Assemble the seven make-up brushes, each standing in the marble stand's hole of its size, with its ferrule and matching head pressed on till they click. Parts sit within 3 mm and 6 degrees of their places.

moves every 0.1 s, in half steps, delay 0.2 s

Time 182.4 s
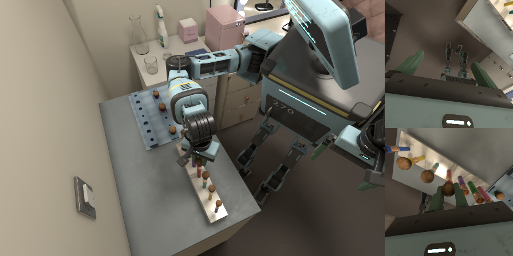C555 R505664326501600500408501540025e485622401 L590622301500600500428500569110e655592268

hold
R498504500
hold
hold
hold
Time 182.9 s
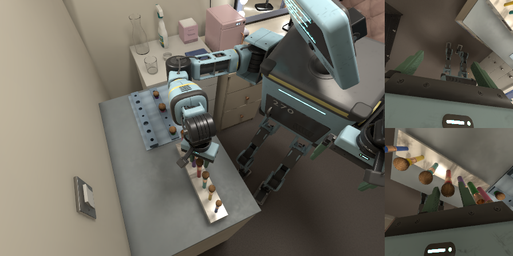C555 R505665327501600500408500540044e485623401 L590622301500600500428500569110e655592268

R500482500
R500458502e502476502
R497436510e501464508
R492430519e500454518
R483446534e496452536
R475468552
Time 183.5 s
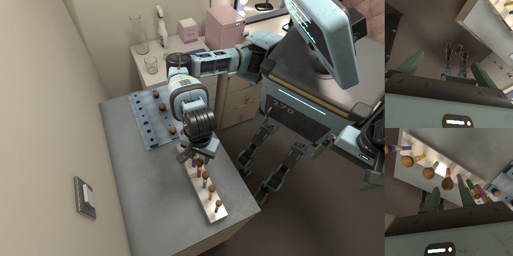C555 R505657327500600500408500539044e485618401 L590622301500600500428500569110e655592268

R465494573
R455518588
R453526594
R454530594
R454534594e496522602
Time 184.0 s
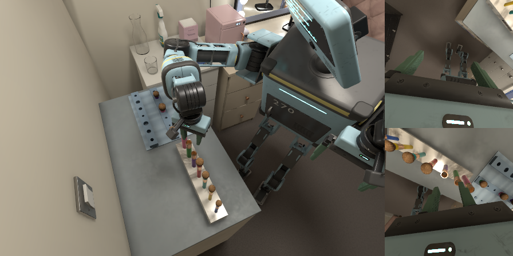C555 R497651344500600500408500540044e482614417 L590622301500600500428500569110e655592268

R455534592500500500500e504518603
R454534594
R454534594
R454536594
R454534594
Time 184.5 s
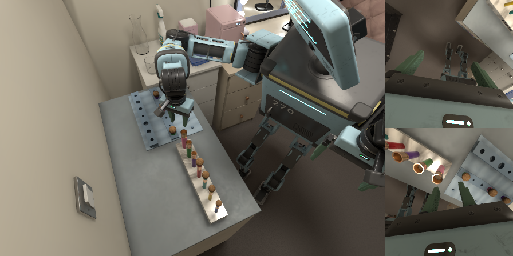C555 R484659369500600500408500540044e481621445 L590622301500600500428500569110e655592268

R453534594
R454534594
R454534594
R454534594
R454536594
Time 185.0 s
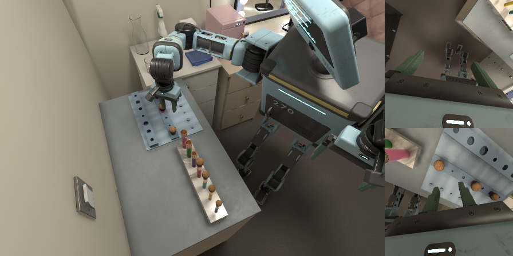C555 R471669395501600500408501540044e489627469 L590622301500600500428500569110e655592268

R454536594
R452534594
R454534594
R457534592
R457532588
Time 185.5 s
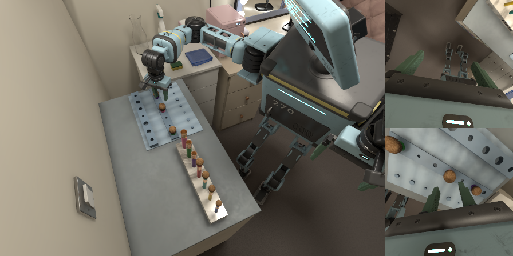C555 R458679420501600500408501539044e501628485 L590622301500600500428500569110e655592268

R465524569e518504520
R477516546e511506511
R488508521
hold
hold
